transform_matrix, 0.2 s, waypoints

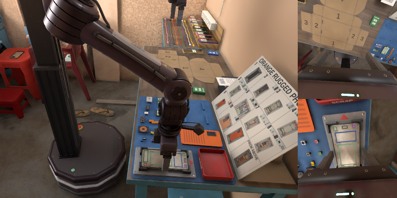R 356 -577 35, 0 0 -100, -20 -98 0, 82. L 512 16 314, 0 0 -100, 0 -100 0, 110. Base. Camera 199 -1003 607, 16 78 -60, 99 -16 6
right matrix: 0.981 -0.195 0.004 0.356 -0.195 -0.981 0.000 -0.577 0.004 -0.001 -1.000 0.035; gripper: 0.082
left matrix: 1.000 0.000 -0.002 0.512 0.000 -1.000 0.002 0.016 -0.002 -0.002 -1.000 0.314; gripper: 0.110
base: 0.000 0.000 0.000

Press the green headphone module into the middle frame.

right matrix: 0.981 -0.195 0.003 0.358 -0.195 -0.981 0.001 -0.565 0.003 -0.002 -1.000 0.047; gripper: 0.042
left matrix: 1.000 0.000 -0.003 0.512 0.000 -1.000 0.003 0.016 -0.003 -0.003 -1.000 0.314
